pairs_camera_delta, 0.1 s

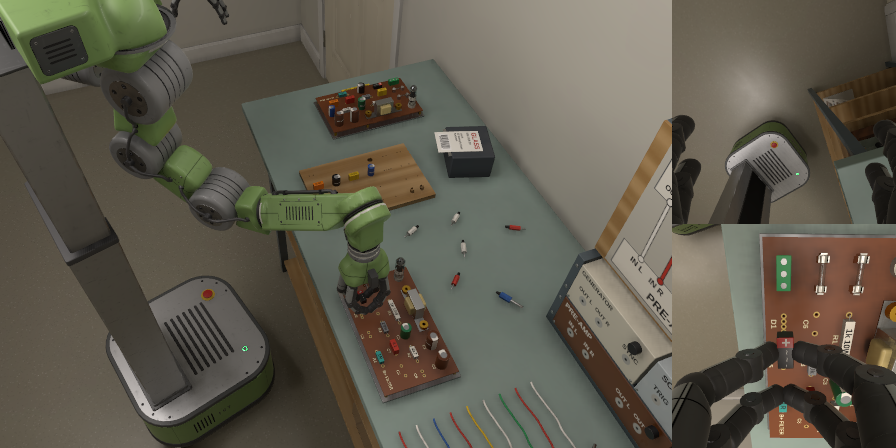R 58 157 1197, 4 71 71, 93 -28 22, 7, tips 18 -10 147, 18 13 146, -18 5 146, -18 -6 146. L -393 -596 1698, 1 63 78, 100 1 -1, 126, tips 18 74 147, 18 -74 147, -18 -74 147, -18 74 147. Base. Camera 1124, -1 -63 -77

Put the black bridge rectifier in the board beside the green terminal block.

R: position x=-1 y=+22 z=+20 rotation rx=-0.4 ry=+0.7 rz=+0.6 grip=-7 thumb thumb_x=+0 thumb_y=+9 thumb_z=-4 index index_x=+0 index_y=-14 index_z=-6 middle middle_x=+0 middle_y=-13 middle_z=-6 ring ring_x=+0 ring_y=+13 ring_z=-6 | L: position x=+0 y=+0 z=+0 | base forward=+0 left=+0 turn_left=+0.0
